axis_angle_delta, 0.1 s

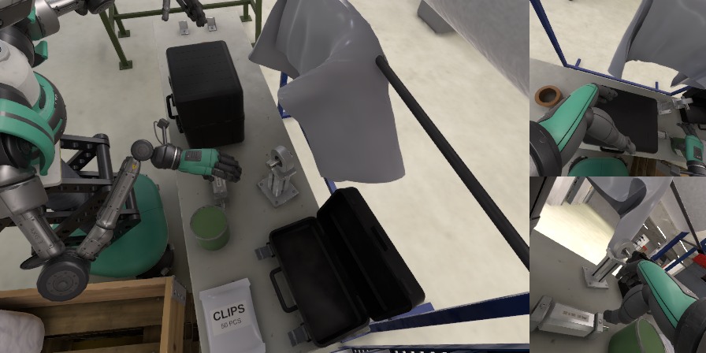R 505 -292 125, 41 -20 -89, 85 -28 45, 70, tips 15 4 124, 21 89 126, 4 89 125, -12 90 122, -27 92 108. L 535 78 359, -7 -75 -66, -88 -27 39, 96, tips 15 12 123, 21 -106 124, 4 -106 125, -13 -107 122, -28 -104 102. Camera 432 -713 807, 22 47 -86, 93 -38 4

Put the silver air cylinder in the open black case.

right position: -1.3 2.0 -0.4; rotation: -0.62 0.67 0.40 8.8; gripper: 7.0; thumb: 0.0 0.0 0.0; index: 0.0 0.0 0.0; middle: 0.0 0.0 0.0; ring: 0.0 0.0 0.0; little: 0.0 0.1 0.0
left position: 0.0 0.0 0.0
